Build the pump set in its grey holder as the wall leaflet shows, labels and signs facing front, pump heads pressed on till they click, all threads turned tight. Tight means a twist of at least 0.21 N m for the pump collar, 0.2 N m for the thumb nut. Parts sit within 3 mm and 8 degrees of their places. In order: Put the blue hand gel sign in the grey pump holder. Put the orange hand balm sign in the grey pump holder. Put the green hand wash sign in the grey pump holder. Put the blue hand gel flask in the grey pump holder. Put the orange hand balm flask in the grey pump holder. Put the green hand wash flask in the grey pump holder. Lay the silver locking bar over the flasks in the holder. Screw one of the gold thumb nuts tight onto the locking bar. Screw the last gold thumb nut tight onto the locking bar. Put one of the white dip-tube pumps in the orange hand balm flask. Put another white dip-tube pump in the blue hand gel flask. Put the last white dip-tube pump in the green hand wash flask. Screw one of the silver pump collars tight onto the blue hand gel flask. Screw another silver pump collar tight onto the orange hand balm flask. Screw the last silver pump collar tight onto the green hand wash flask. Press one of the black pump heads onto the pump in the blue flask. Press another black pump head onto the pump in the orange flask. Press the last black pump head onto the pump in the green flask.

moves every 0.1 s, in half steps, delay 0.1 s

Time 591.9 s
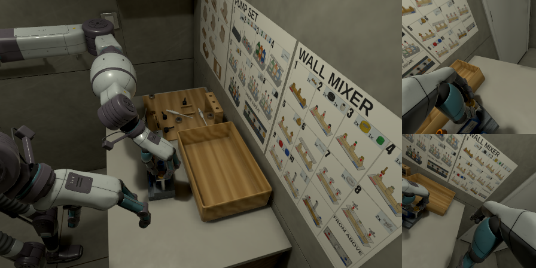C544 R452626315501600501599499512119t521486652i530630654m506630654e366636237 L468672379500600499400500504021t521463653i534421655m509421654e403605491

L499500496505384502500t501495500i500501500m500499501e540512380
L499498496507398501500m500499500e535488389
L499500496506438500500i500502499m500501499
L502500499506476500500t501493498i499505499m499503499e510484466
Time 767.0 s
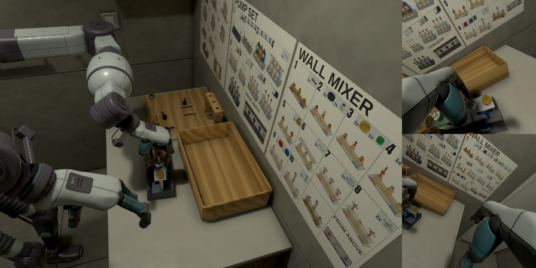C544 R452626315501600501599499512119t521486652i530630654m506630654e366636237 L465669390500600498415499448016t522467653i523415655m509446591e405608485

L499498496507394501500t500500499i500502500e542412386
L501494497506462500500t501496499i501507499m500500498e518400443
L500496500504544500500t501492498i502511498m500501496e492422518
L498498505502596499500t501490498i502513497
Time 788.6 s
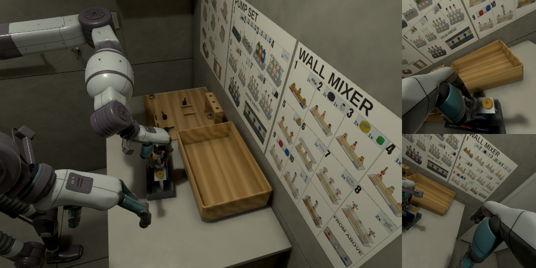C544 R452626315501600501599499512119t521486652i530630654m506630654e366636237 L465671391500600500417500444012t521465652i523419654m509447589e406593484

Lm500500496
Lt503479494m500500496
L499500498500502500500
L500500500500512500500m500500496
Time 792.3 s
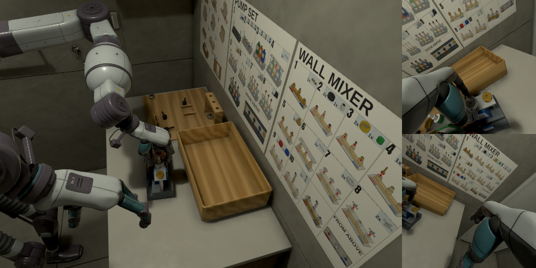C544 R452626315501600501599499512119t521486652i530630654m506630654e366636237 L465671392500600501404500474022t523471653i522412654m509445582e402591493

Lm499500506
Lm499499504
hold
Lm500500502
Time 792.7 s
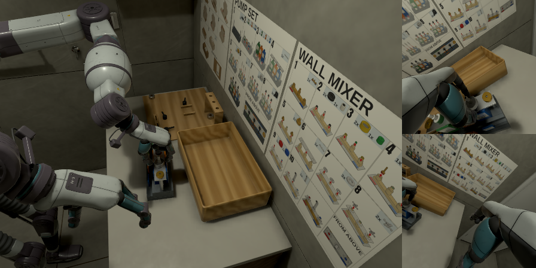C544 R452626315501600501599499512119t521486652i530630654m506630654e366636237 L465671392500600501404500474024t522472653i522411654m508446592e402591493

L500498500
L501486497500502500500
L501470497
L502446499
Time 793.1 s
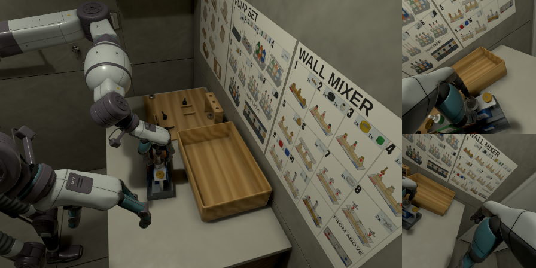C544 R452626315501600501599499512119t521486652i530630654m506630654e366636237 L465668391500600501403501475024t522473653i522411654m508446593e402590493

L501428504501502502500t500499500e492458507
L510426524506510500500t500498500i500502500e484450519
L520436550512518497500t500491499i501508499m500500498e476454531
L529474572517524495500t500499500i500501500m500499500e470474544
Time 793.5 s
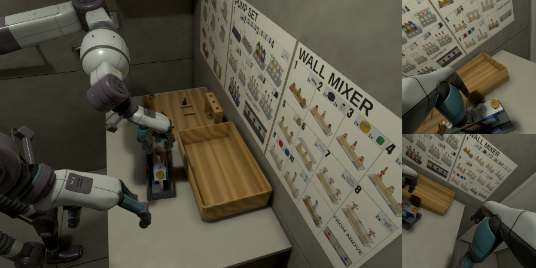C544 R452626314501600501599499512119t521486652i530630654m506630654e366636237 L467654396501600505402502481020t522470653i523413654m508446593e398581497

L535508583521528494500e470490549
L538532588523530493500e470502549
L537534586523530493500e468504549
L537532586521528494500e467504548
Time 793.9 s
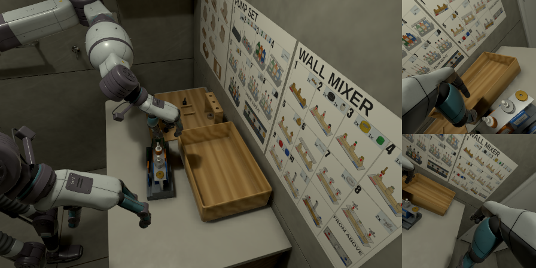C544 R452626315501600501599499512119t521486652i530630654m506630654e366636237 L475657415508598520400508502021t522470653i522413654m508445593e392580507

L535536587521528494500e469510545
L535536587523530493500e469512545
L535534587522530491500e468510543
L535536587520530492500e467510541
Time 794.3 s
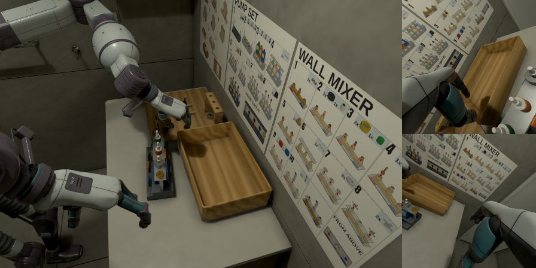C544 R452626315501600501599499512119t521486652i530630654m506630654e366636237 L482663431517593532403510522021t522470653i522413654m508445593e388581513

L536536589521530494500e469510536
L535534587523530493500e470510533
L533538588523530493500e470514533
L534536590520530492500e469514534
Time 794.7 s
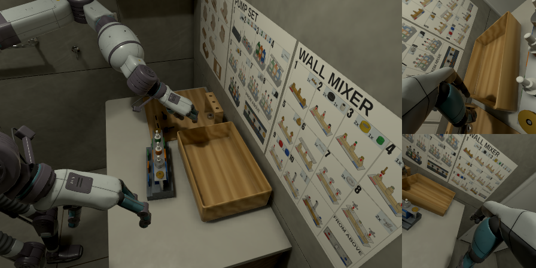C544 R452626315501600501599499512119t521486652i530630654m506630654e366636237 L490671451530585543412508546021t522470653i522412654m508445593e380584522

L534536590520528492500e473512528
L535536592523528493500e476512525
L535536587523530493500e480512521
L532538584521528494500e483514517
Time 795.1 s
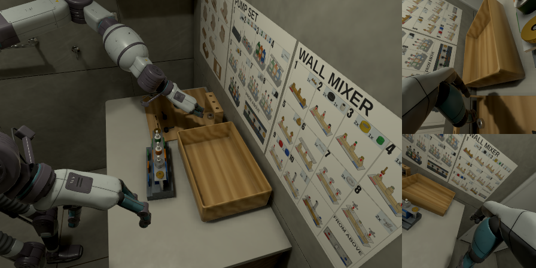C544 R452626315501600501599499512119t521486652i530630654m506630654e366636237 L498679470544576549424503564021t522470653i522412654m508445593e375586527

L530540574517524493500e488518513
L529544557511516496500
L530554542504506499500
L532550532
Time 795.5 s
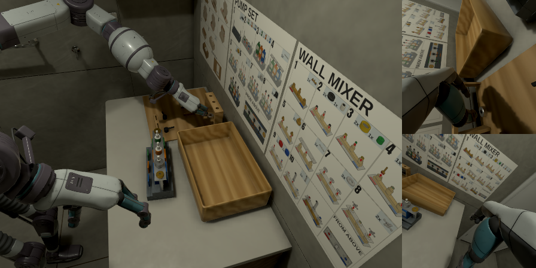C544 R452626315501600501599499512119t521486652i530630654m506630654e366636237 L504688483551570549432498573021t522470653i522412654m508445593e375591528

L534546531
L528538526
L519528520
L509514511
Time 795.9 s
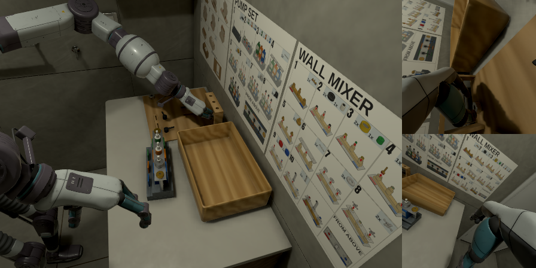C544 R452626315501600501599499512119t521486652i530630654m506630654e366636237 L510696488551571549432499573021t522470653i522412654m508445593e377597526

hold
L500500500
hold
hold
L506508504501500497500
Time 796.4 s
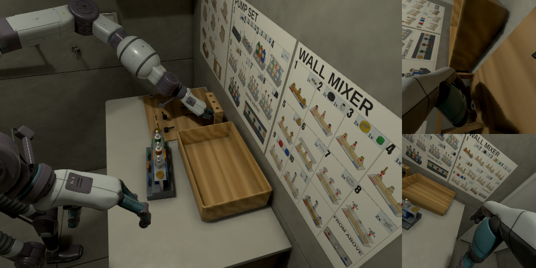C544 R452626315501600501599499512119t521486652i530630654m506630654e366636237 L511697488551570549432499573021t522470653i522412654m508445593e378597526

L512516508
L513520510
L512516508501500497500
L510516509
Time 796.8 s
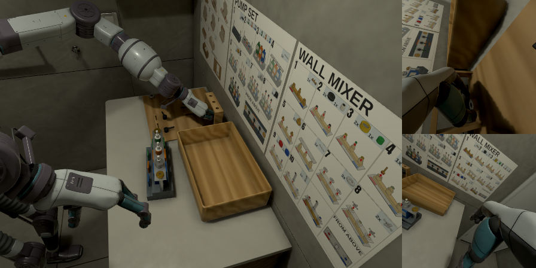C544 R452626315501600501599499512119t521486652i530630654m506630654e366636237 L513700490552569550432499573021t522470653i522412654m508445593e378601525

L510514509
hold
hold
hold
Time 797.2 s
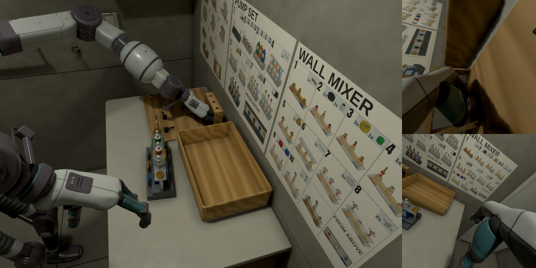C544 R452626315501600501599499512119t521486652i530630654m506630654e366636237 L515702491553569550432500573021t522470653i522412654m508445593e379603524

hold
Lt500498500i500502500
Lt499496500i500504500
hold
Lt499496500i500504500
Lt500496500i500504500
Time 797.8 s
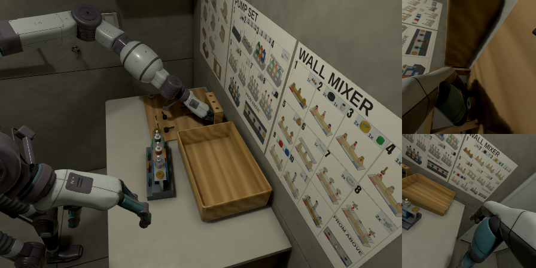C544 R452626315501600501599499512119t521486652i530630654m506630654e366636237 L514702491553569550432500573016t521467653i523416655m508445593e379603524

Lt500499500i500502500
Lt501495499i501506499m500501497
Lt501490497i501510497m500501496
hold
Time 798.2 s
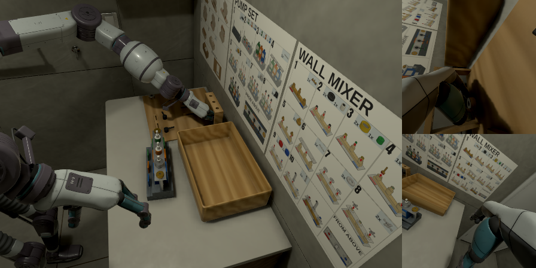C544 R452626315501600501599499512119t521486652i530630654m506630654e366636237 L514702491553569550432500573014t521466653i523417655m509446590e379603525

Lt502488497i502511497m500500496
Lm500500496
Lm500500496
Lm500500496
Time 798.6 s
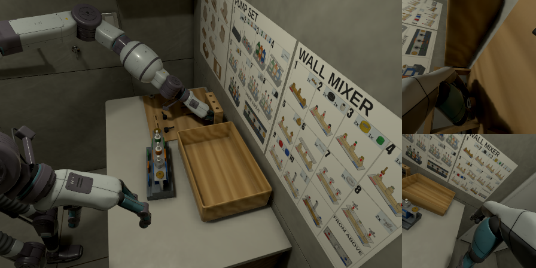C544 R452626315501600501599499512119t521486652i530630654m506630654e366636237 L514702491553569550432500573013t521466653i523418654m509446586e379603525

L497496497
L489486489m500500496e499480503
L482472481e494470507
L475464476m500499497e489468511
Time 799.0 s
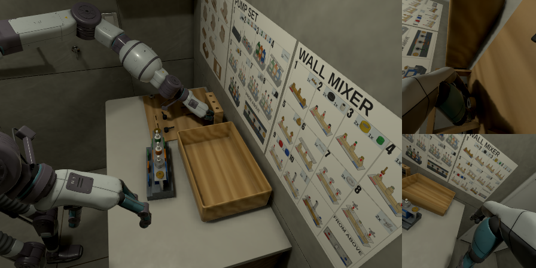C544 R452626315501600501599499512119t521486652i530630654m506630654e366636237 L513699489553569550432500573013t521466653i523418654m509446581e378600525

L472462473e486470512
L472462473501500502500e486472512
L474458474e487470512
L472464473m500499499e486472512
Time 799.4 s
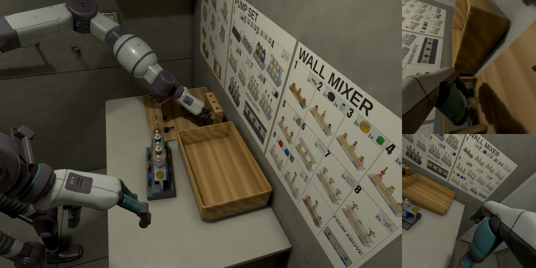C544 R452626315501600501599499512119t521486652i530630654m506630654e366636237 L508691485553569550432500573014t521466653i523418654m509445580e376596527

L474460472e489470509
L479452474500498500500e490468506
L476454462498490501500e499470498
L467462440499480503500
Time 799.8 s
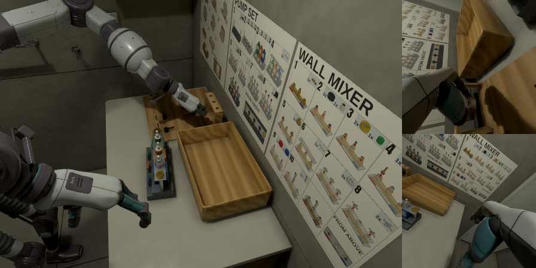C544 R452626315501600501599499512119t521486652i530630654m506630654e366636237 L501682478552569551430500571014t521466653i523418654m509444579e373589529

L463462418501472502500
L458460407503468501500e541480458
L456460401503466501500e551476445
L456458401501466502500e556478436
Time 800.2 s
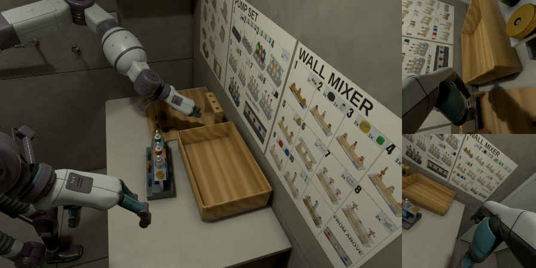C544 R452626315501600501599499512119t521486652i530630654m506630654e366636237 L493673461540569560417500555014t521466653i523418654m509444579e380585522

L455460404501466502500e559480431
L456458406503464501500e561480421
L455458404503464501500e562480413
L456458401501464502500e560480407
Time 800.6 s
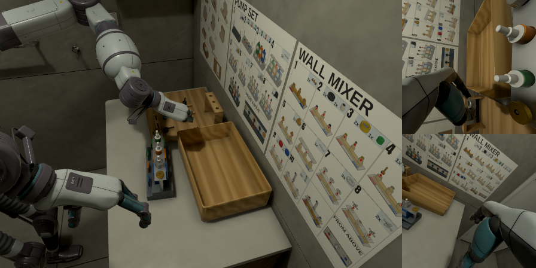C544 R452626315501600501599499512119t521486652i530630654m506630654e366636237 L483665442524569568406500534014t521466653i523418654m509444579e391581508

L456458401501466502500e556482404
L457458403503466501500e554484398
L455458404503464501500e551490396
L457458405503464501500e546492395
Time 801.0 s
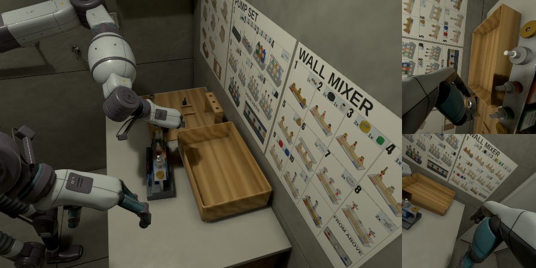C544 R452626315501600501599499512119t521486652i530630654m506630654e366636237 L473656423507570571401500510014t521466653i523418654m509444579e402578489

L458466407501466502500e540484391
L461480414501468502500e532474392
L471504432503476501500e524488410
L481536458503484501500e519516441
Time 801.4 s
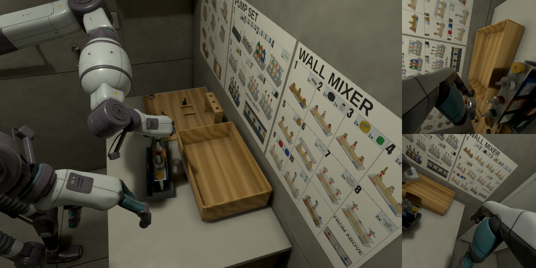C544 R452626314501600501599499512119t521486652i530630654m506630654e366636237 L464652407492570571401500489014t521466653i523418654m509444579e408574470

L491556482e514532466
L499546496
L503526501
L500514500
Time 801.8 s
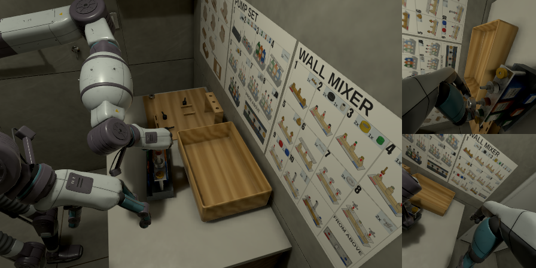C544 R452626315501600501599499512119t521486652i530630654m506630654e366636237 L463660404490569572401499486014t521466653i523418654m509444579e410579465

hold
hold
Lt503488498i501510498
hold
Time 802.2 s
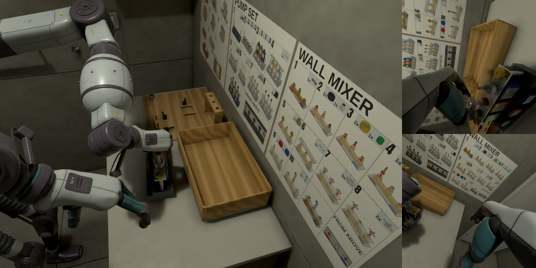C544 R452626315501600501599499512119t521486652i530630654m506630654e366636237 L463661404490569571401499486014t522465653i523418654m509444579e411580465

hold
hold
hold
L498500501
L498504505499498498500
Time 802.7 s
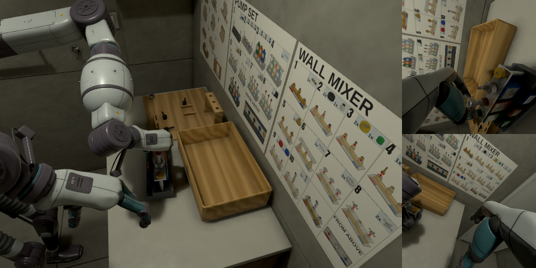C544 R452626315501600501599499512119t521486652i530630654m506630654e366636237 L463661404490569571401499486014t523465653i523417655m509444579e411580465

L499506507500498496500
L499510507
L499510503
L500512500
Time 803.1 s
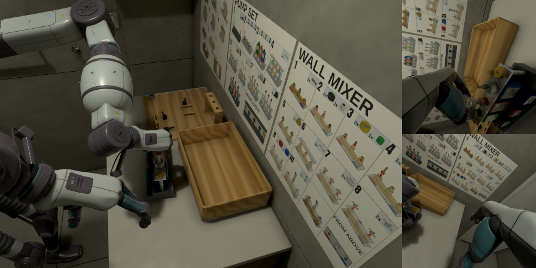C544 R452626315501600501599499512119t521486652i530630654m506630654e366636237 L463663405490569571401501485014t523465653i523417655m509444579e411581466

L500512500
L500512500
L500512500
L500510500
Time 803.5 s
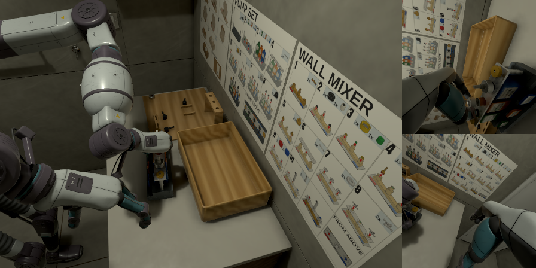C544 R452626315501600501599499512119t521486652i530630654m506630654e366636237 L463665405490569571401501485014t523465653i523417655m509444579e411583466

L500512500t500489497
L500510500
L500512500
L500510500
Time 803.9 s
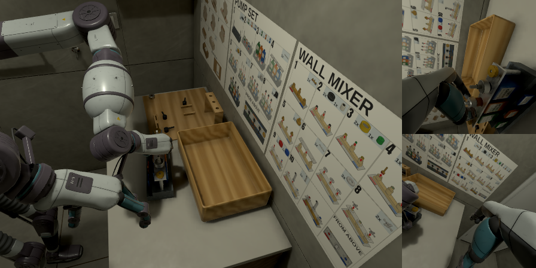C544 R452626315501600501599499512119t521486652i530630654m506630654e366636237 L463667405490569571401501485014t522465653i523417655m509444579e411584465

L500512500
hold
hold
L501504502500498500500
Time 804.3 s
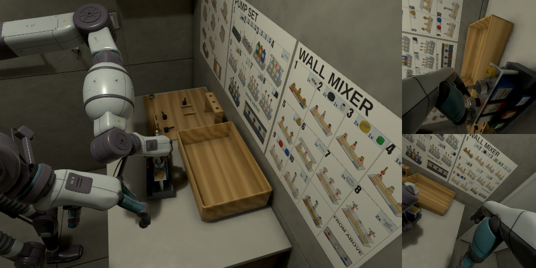C544 R452626315501600501599499512119t521486652i530630654m506630654e366636237 L463669405491569571401502486014t521465653i523418654m509444579e411585465

hold
L501504502500500500500
L500500500500500500500
hold
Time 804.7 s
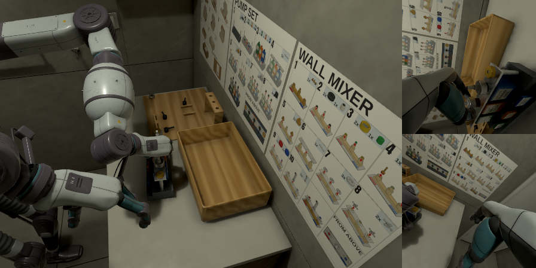C544 R452626315501600501599499512119t521486652i530630654m506630654e366636237 L463669405491569571401502485014t521465653i523418654m509444579e411585465

hold
hold
L500500500
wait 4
Lt501494499i501505499
Lt500501500i500501500
Li500499500
hold
Lt500501500i500499500
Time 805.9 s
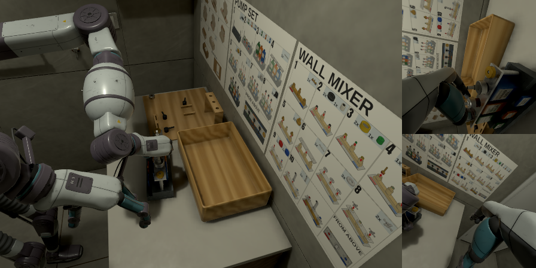C544 R452626315501600501599499512119t521486652i530630654m506630654e366636237 L463669405490569571401502485017t521468653i523416655m509444579e411585465

Li500499500
Lt500504500i499496500
hold
Li499498500m500501502
Lm500501507
L501500502497500499500
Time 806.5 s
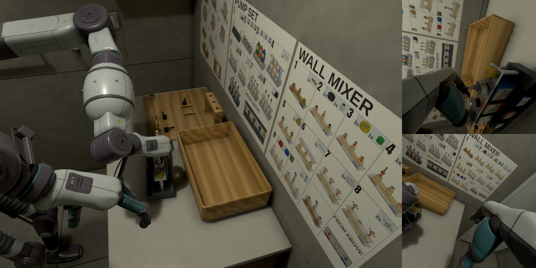C544 R452626315501600501599499512119t521486652i530630654m506630654e366636237 L463669405490569571401502485022t521471653i522413655m509445580e411585465

L499502503493500499500m500500507
L500502504487500499500i500499500m500500503
L500498504480500497500t500501500m500500503
L500496506473500496500m500500503
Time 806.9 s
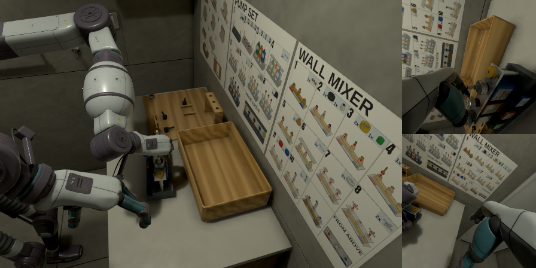C544 R452626315501600501599499512119t521486652i530630654m506630654e366636237 L463669405491574567401502485022t521471653i522412655m509445587e410586470

L499496507466500496500
L499496509464500495500m500500503e475508577
L499494509462500496500m500500503e471510578
L499494507462500496500e469514577
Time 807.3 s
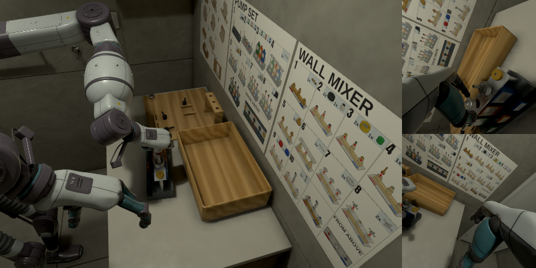C544 R452626315501600501599499512119t521486652i530630654m506630654e366636237 L463669406493586551401501485023t521472653i522412655m509445590e407587481

L499496507462500496500
L499498507463500493500
L499498509463500493500
L499498507464500495500
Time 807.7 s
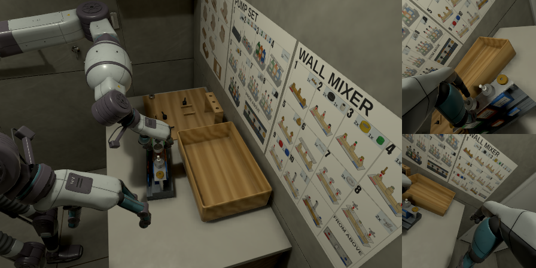C544 R452626315501600501599499512119t521486652i530630654m506630654e366636237 L463668406497597523401501485023t521472653i522412655m509445592e398593500

L500498506469500497500e465522557
L500500506475500497500
L501500504481500497500
L498502501488500498500
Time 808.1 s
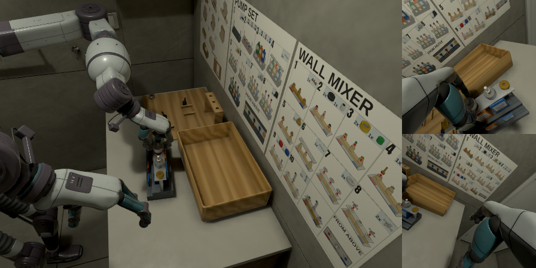C544 R452626315501600501599499512119t521486652i530630654m506630654e366636237 L463668406499600505401500485023t521472653i522412655m509445592e393596507

L500500500
hold
hold
hold
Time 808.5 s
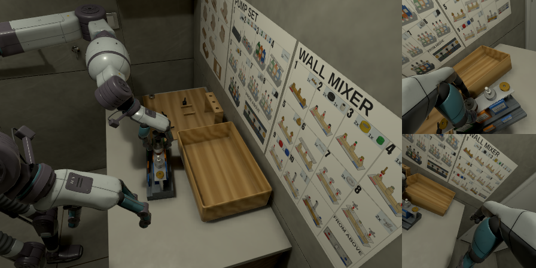C544 R452626315501600501599499512119t521486652i530630654m506630654e366636237 L463668406500600500401500485023t521472653i522412655m509445592e391598510

L499502498501454502500t500499500i500502500e527500461
L499502498501408502500t500496500i500504500
L500502494503386501500t500499500i500501500e561518400
L500502494505384502500t500496499i500503499e560486392
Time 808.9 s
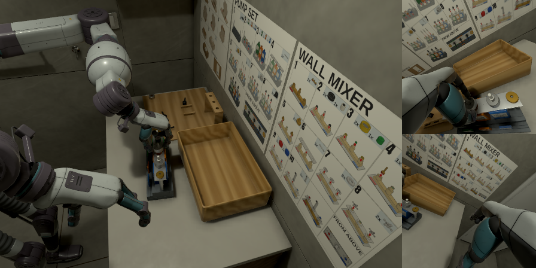C544 R452626315501600501599499512119t521486652i530630654m506630654e366636237 L462669406499600498421498439019t521469653i522414655m509445592e399600499

L500500494505384502500t500499500i500501500e555436385
L499494498505398502500t500496500i500504500e542410395
L500494500504474500500i500499500e512418454
L501496502502558499500t500496500i500499500e484440524
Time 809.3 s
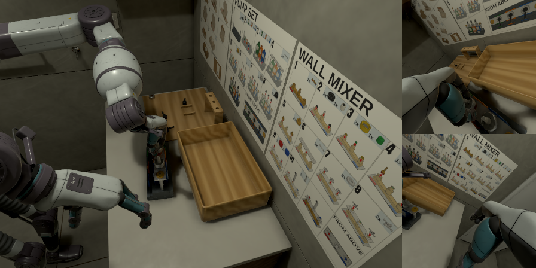C544 R453626314501600501599499512119t521486652i530630654m506630654e366636237 L463669405500600499467499406016t521466653i522415655m509445592e406587482

L498498505500604500500t500497500
L499498507500614500500t500497500
L500500504499616498500t500500499i500502500
L501500502497616497500t500496499i500506499m500500498e437498607
